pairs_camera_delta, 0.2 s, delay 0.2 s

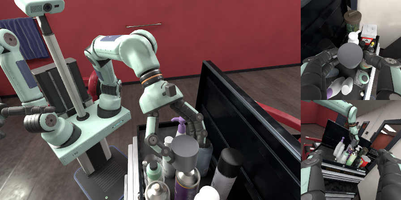R -370 53 478, 100 6 -8, -9 21 -97, 152, tips 0 -92 177, 15 90 178, -15 90 178. L 82 120 402, 41 91 -7, -86 35 -37, 62, tips 0 42 176, 15 -42 178, -15 -43 178. Camera 1682, -7 -81 -58

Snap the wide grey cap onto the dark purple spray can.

R: position x=+0 y=+0 z=+0 rotation rx=+0.0 ry=-0.1 rz=-0.1 | L: position x=+15 y=+34 z=+10 rotation rx=-0.4 ry=+0.2 rz=+0.0 grip=-15 thumb thumb_x=+0 thumb_y=-12 thumb_z=-2 index index_x=+0 index_y=+10 index_z=-1 middle middle_x=+0 middle_y=+10 middle_z=-1
